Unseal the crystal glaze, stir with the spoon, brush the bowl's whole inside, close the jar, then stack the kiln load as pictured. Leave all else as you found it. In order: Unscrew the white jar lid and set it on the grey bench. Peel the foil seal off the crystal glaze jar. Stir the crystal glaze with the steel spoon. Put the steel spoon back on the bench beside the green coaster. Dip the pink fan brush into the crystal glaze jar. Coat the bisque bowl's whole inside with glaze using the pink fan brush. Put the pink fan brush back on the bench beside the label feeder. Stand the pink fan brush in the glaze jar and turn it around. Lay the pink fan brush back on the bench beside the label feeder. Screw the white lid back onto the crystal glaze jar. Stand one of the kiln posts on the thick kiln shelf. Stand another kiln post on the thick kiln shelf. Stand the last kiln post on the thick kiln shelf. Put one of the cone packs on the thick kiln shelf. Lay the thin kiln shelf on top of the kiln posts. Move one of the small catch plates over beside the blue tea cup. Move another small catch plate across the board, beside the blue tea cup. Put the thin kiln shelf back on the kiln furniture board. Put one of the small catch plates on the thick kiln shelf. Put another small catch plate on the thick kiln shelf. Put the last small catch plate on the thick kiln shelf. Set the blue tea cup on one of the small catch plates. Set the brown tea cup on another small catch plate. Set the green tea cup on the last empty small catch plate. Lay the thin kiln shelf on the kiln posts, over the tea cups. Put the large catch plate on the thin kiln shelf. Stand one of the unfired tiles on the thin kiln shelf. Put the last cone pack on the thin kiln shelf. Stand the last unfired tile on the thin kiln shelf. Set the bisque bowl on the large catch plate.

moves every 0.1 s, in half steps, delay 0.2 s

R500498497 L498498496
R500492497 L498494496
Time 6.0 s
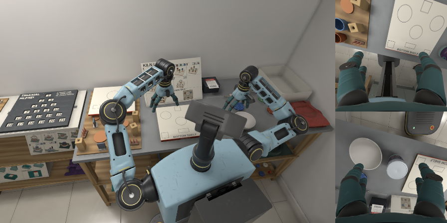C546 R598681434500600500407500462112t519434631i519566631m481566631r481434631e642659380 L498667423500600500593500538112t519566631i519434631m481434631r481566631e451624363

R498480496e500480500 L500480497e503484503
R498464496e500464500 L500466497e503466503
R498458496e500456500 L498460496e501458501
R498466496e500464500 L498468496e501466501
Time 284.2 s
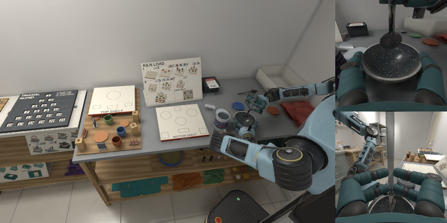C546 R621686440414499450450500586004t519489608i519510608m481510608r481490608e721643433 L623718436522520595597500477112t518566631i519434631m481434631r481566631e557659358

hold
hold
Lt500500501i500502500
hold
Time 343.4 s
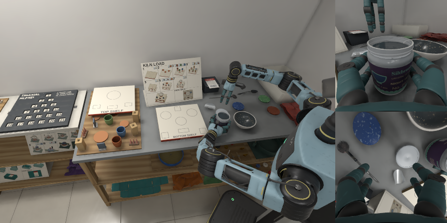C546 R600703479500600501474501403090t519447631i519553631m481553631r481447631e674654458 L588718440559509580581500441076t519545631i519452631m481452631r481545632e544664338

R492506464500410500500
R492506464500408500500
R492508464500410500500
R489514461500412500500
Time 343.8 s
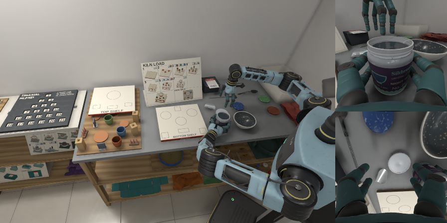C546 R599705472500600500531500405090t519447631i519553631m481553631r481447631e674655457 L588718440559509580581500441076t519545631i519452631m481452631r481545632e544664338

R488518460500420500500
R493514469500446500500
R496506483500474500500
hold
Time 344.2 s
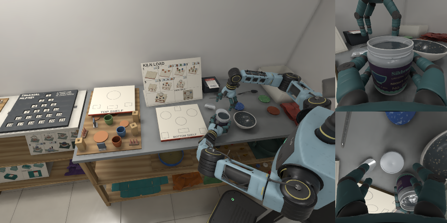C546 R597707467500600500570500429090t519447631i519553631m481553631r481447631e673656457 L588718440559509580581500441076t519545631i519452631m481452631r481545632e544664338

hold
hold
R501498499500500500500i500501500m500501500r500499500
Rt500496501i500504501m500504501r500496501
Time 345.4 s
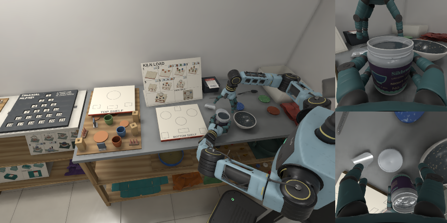C546 R597708466500600500575500433112t519434631i519565631m481565631r481434631e673656457 L588718440559509580581500441076t519545631i519452631m481452631r481545632e544664338

R501518499500516500500
R500528500500524500500t500512500i500488500m500489500
R501532501500528500500i500496499m500497499r500508499e499506499
R501532501500526500500t500503500i500496500m500496500r500504500e499506499
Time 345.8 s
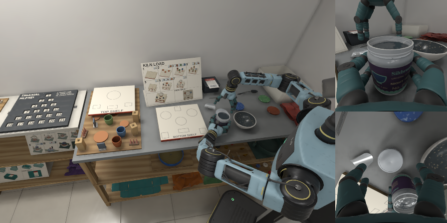C546 R597710466500600500571500429094t519445631i519556631m481556632r481443632e673657457 L588718440559509580581500441076t519545631i519452631m481452631r481545632e544664338

R503532500500522500500i500499500m500499500r500501500e499506499
R501534499500516500500t500507501i500491501m500491501r500507501
R501536499501510501500t500501500i500498500m500498500r500502500
R501536499t500505501i500493501m500493501r500507501
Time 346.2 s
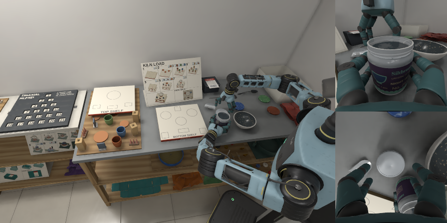C546 R597717467500600500558499418085t519450631i519551631m481552631r481448631e673658457 L588718440559509580581500441076t519545631i519452631m481452631r481545632e544664338

R500536497t500498499i500502499m500501499r500499499
R500536497500500500500
R500534497
R500526497
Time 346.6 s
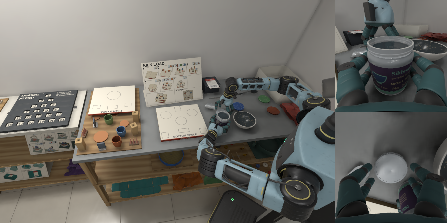C546 R597724467500600500556500417081t519451631i519548631m481548631r481452631e672660456 L588718440559509580581500441076t519545631i519452631m481452631r481545632e544664338

Rt500499500m500501500r500499500
hold
hold
R501498499
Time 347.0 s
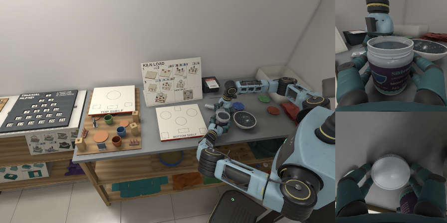C546 R597727467500600500556500417084t519450631i519550631m481550631r481450631e672661456 L588718440559509580581500441076t519545631i519452631m481452631r481545632e544664338

hold
hold
Rt500506500i500494500m500495500r500506500
hold
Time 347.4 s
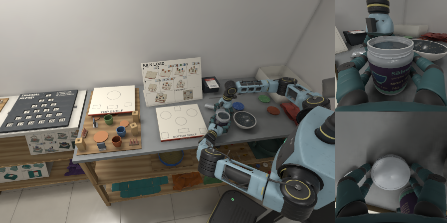C546 R597727467500600500556500417084t519450631i519550631m481550631r481450631e672661456 L588718440559509580581500441076t519545631i519452631m481452631r481545632e544664338

Rt500506500i500494500m500495500
Rt500506500i500494500m500495500r500506500
Rt500501500i500499500m500495500r500501500
Rt500505500i500493500m500493500r500507500
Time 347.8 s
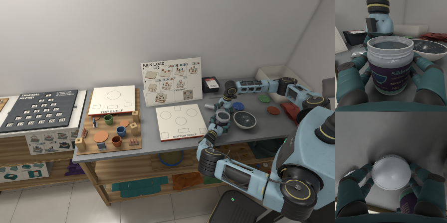C546 R597727467500600500556500417075t519455631i519546631m481546631r481454631e672661456 L588718440559509580581500441076t519545631i519452631m481452631r481545632e544664338

Rt500514500i500477499m500478499r500522499
Rt500524497i500463494m500465494r500536494
Rt500527496i500459492m500460492r500540492
R500492497i500460491
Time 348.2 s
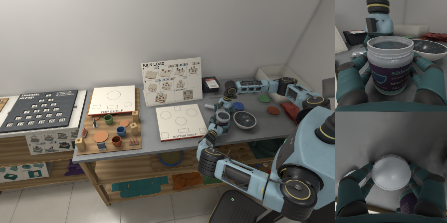C546 R597727467500600500556500417071t519457631i519544631m481544631r481456631e672661456 L588718440559509580581500441076t519545631i519452631m481452631r481545632e544664338

R500484497
R500470497
R501458496
R501450496
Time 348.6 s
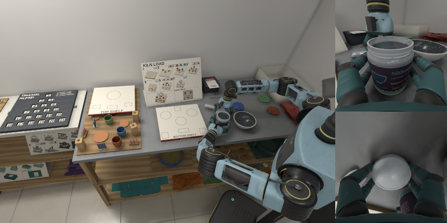C546 R597725467500600500556500417069t519458631i519543631m481543631r481457631e672661456 L588718440559509580581500441076t519545631i519452631m481452631r481545632e544664338

R500448497
R501462499
R501482499
hold
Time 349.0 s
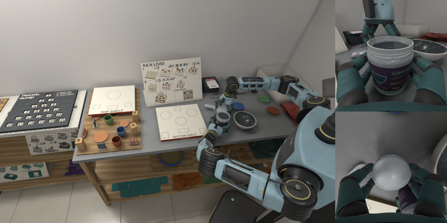C546 R597717467500600500556500417069t519458631i519543631m481543631r481457631e673658457 L588718440559509580581500441076t519545631i519452631m481452631r481545632e544664338

hold
R500458497
R500418494500496500500
R496404480500478500500
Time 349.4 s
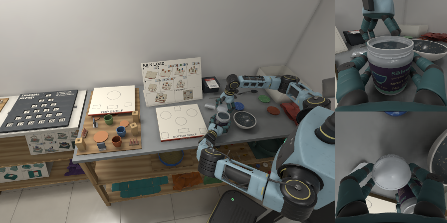C546 R597716467500600500556500417069t519458631i519543631m481543631r481457631e673658457 L588718440559509580581500441076t519545631i519452631m481452631r481545632e544664338

R488416462500456500500
R481440443501436499500
R476460430501426499500e469490505
R476476422499422499500
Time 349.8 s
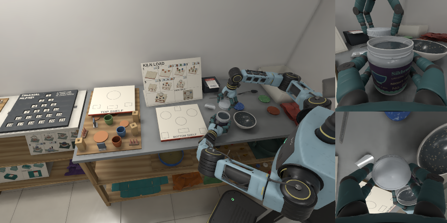C546 R595699461500600500573501432069t519458631i519543631m481543631r481457631e671654458 L588718440559509580581500441076t519545631i519452631m481452631r481545632e544664338

R476488419499422499500
R476502419499424499500
R477514423500432500500
R484514446499454501500
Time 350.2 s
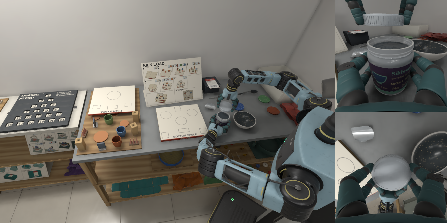C546 R591697449500600501595500469069t519458631i519543631m481543631r481457631e665654458 L588718440559509580581500441076t519545631i519452631m481452631r481545632e544664338

hold
hold
hold
R500498497500500500500
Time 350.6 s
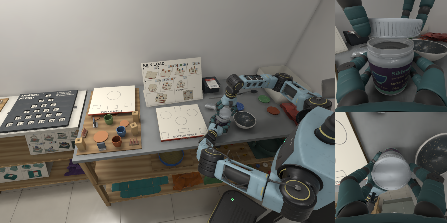C546 R589699441500600500600500495069t519458631i519543631m481543631r481457631e662655458 L588718440559509580581500441076t519545631i519452631m481452631r481545632e544664338

R500500497
R500508500
R500518500
R500520500
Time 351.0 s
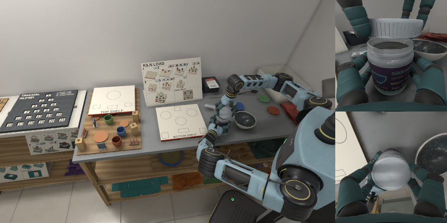C546 R589699441500600500600500495069t519458631i519543631m481543631r481457631e662656458 L588718440559509580581500441076t519545631i519452631m481452631r481545632e544664338

R501518499
R501516499
R501516499
R500510497
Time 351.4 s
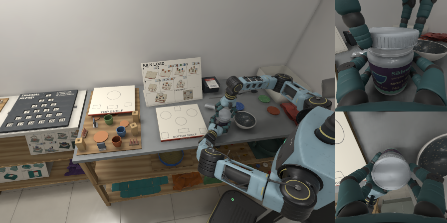C546 R589703442500600500600500495069t519458631i519543631m481543631r481457631e663657457 L588718440559509580581500441076t519545631i519452631m481452631r481545632e544664338

hold
hold
R501502499500542500500 L501498496500494500500
R501502499500586500500 L503498497500488500500
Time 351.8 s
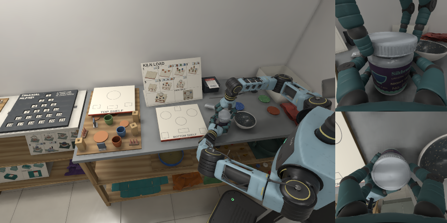C546 R588704441500600500600500495069t519458631i519543631m481543631r481457631e663657457 L588718440559509580581500441076t519545631i519452631m481452631r481545632e544664338

R501502499500616500500 L503498497501484499500
R500502497500622500500 L501498496501484499500
R500502497501624499500i501460491m501461491r501538491 L501498496500484500500
R500502497501624499500i501460491m501461491r501538491e496502499 L504498496500484500500
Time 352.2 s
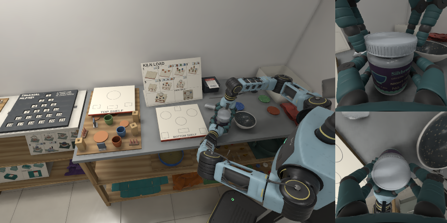C546 R589704442500600500585500447069t519458631i519543631m481543631r481457631e663659457 L588718440553509584585500447076t519545631i519452631m481452631r481545632e543667334

R500502497501626499500i501460491m501461491r501538491 L504498496500484500500
R500502497500626500500i501460491m501461491r501538491 L504498496501484499500
R500502497500624500500i501461491m501461491r501538491 L504498496501482499500
R500502497500624500500i501461491m501461491r501538491 L504498496501482499500
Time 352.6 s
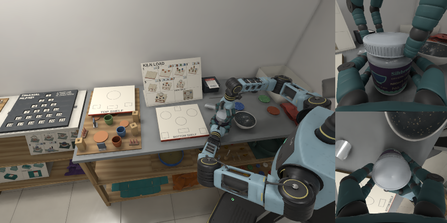C546 R589704442500600500523500403069t519458631i519543631m481543631r481457631e663659457 L588718440545509589589500455076t519545631i519452631m481452631r481545632e542673330

R500502497500624500500i501461491m501461491r501538491 L504498496500482500500
R500502497500624500500i501460491m501461491r501538491 L504498496500484500500
R500502497501624499500i501460491m501461491r501538491 L504498496501484499500
R500502497501624499500i502460491m502461491r502538491 L504498496501484499500
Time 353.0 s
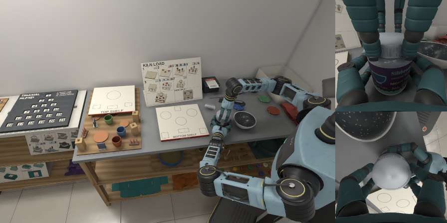C546 R589705442500600500448500414069t519458631i519543631m481543631r481457631e663661456 L589718440535509593594500465076t519545631i519452631m481452631r481545632e545681324

R500502497500626500500i502460491m502461491r502538491e494506497 L504498496501482499500
R500502497500626500500i502460491m502461491r502538491 L504498496500482500500
R500502497500624500500i502460491m502461491r502538491 L504498496501484499500
R500502497500624500500i502460491m502461491r502538491 L504498496501484499500
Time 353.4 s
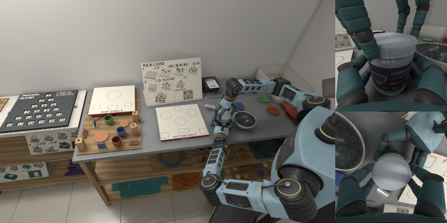C546 R589705441500600500403500476069t519458631i519543631m481543631r481457631e663663456 L589718440526509596597500474076t519545631i519452631m481452631r481545632e549689319

R499502499500624500500i502460491m502461491r502538491 L504498496501482499500
R499502499500624500500i502460491m502461491r502538491 L505498497500482500500
R500502497500624500500i502461491m502461491r502538491 L505498497500482500500
R500502497500624500500i502461491m502461491r502538491e497508497 L504498496500484500500
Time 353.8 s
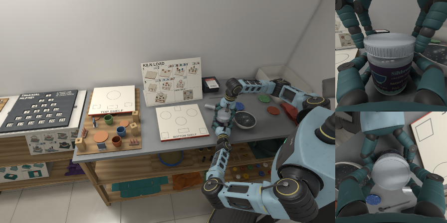C546 R589705441500600500419500559069t519458631i519543631m481543631r481457631e662665455 L589718440515509599599500485076t518545631i519452631m481452631r481545632e551691319

R500502497500624500500i502461491m502461491r502538491 L505498494500484500500e506500511
R499502499500626500500i502461491m502461491r502538491 L504498496501482499500e505498515
R499502499500626500500i502461491m502461491r502538491e497504497 L505498497501482499500
R499502499500624500500i502461491m502461491r502538491e499498501 L505498497500482500500e508498518
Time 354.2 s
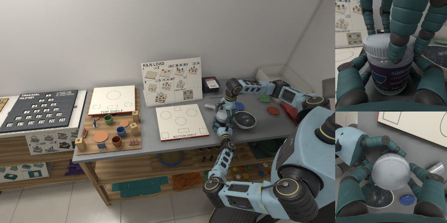C546 R589705441500600500483500599069t519458631i519543631m481543631r481457631e662666455 L589718440505509599600500495076t518545631i519452631m481452631r481545632e552691321

R500502497500624500500i502461491m502461491r502538491 L504498496500484500500
R500502497500624500500t499525496i502461491m502461491r502538491 L504498496500484500500e508498518
R500502497500624500500i502461491m502461491r502538491 L505498497501482499500
R499502499500618500500i502461491m502461491r502538491 L505498497501482499500e511498521
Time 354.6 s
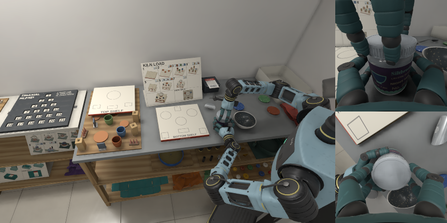C546 R589705441500600500549500587069t519458631i519543631m481543631r481457631e662667454 L589718440496509600600500504076t519545631i519452631m481452631r481545632e554691323

R499502499501584501500i502461491m502461491r502538491
Ri502461491m502461491r502538491 L503498497
Ri502461491m502460491r502538491
R500502503500512500500i502461491m502460491r502538491
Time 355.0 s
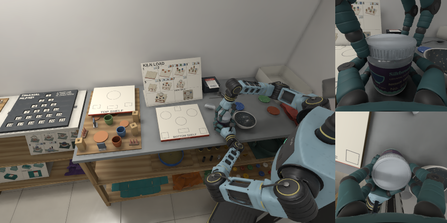C546 R589705441500600500590500544069t518458631i519543631m481544631r481457631e661669454 L589718441491509599600500509076t518544630i519452631m481452632r481544631e554690326

Ri502461491m502460491r502538491 L504498493500490500500
Ri502461491m502460491r502538491
Ri502461491m502460491r502538491
Ri502461491m502460491r502538491
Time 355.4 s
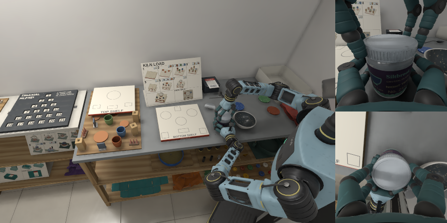C546 R589705441500600500590500543069t518458631i519543631m481544631r481457631e662669454 L589718441491509599600500509075t518544630i519452631m481452632r481544631e554689326

Ri502461491m502460491r502538491
Ri502461491m502460491r502538491
Ri502461491m502460491r502538491
Ri502461491m502460491r502538491
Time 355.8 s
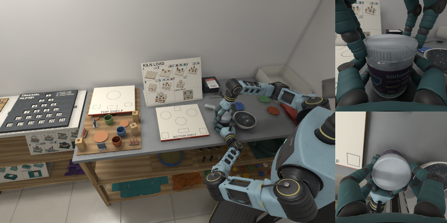C546 R589705441500600500590500543069t518458631i519543631m481544631r481457631e662669454 L589718441491509599600500509075t518544630i519452631m481452632r481544631e554689326

Ri502461491m502460491r502538491
Ri502461491m502460491r502538491
Ri502461491m502460491r502538491
Rt500519498i501470495m501469495r501529495 Lr500461492
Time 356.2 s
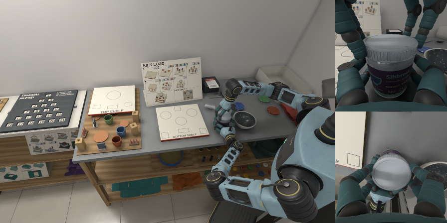C546 R589705441500600500590500543069t518458631i519543631m481544631r481457631e662669454 L589718441491509599600500509075t518544630i519452631m481452632r481544631e554689326

Rt500507500i501490500m501489500r501510500 Lt500482500i500532497m500532497r500472497
Rt500499500i500501500m500501500r500499500 Lt500500502i500509501m500509501r500495501
Rt500497500i500503500m500503500r500497500 Lt500511501i500493500m500493500r500511500
Rt500495500i500505500m500505500r500495500 Lt500513500i500491499m500491499r500513499
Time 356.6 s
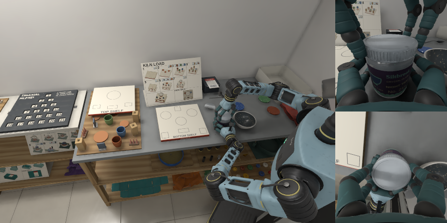C546 R589705441500600500590500543071t518457631i519544631m481545631r481456631e662669454 L589718441491509599600500509077t518545631i519452631m481451632r481545631e554690326

Rt500484500i500515500m500513500r500486500 Lt500513499i500489499m500490499r500513499
Rt500487500i500512500m500515500r500485500 L500500497t500506499i500493499m500494499r500507499
Rt501492500i500508500m500508500r500491500 Lt500501500i500498500m500498500r500502500
Rm500501500r500498500
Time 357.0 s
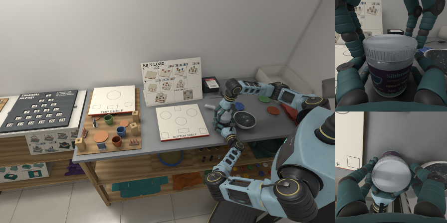C546 R589706442500600500592500539095t518444631i519555631m481556631r481445631e662669454 L590718440487509599599500513100t518559631i519442631m481443631r481558631e555690326

Lm500501500
R500496497500498500500 L501496496
R500486497500484500500r500501500 L502490480e486490495
R500474497500470500500 L504482463e473478492
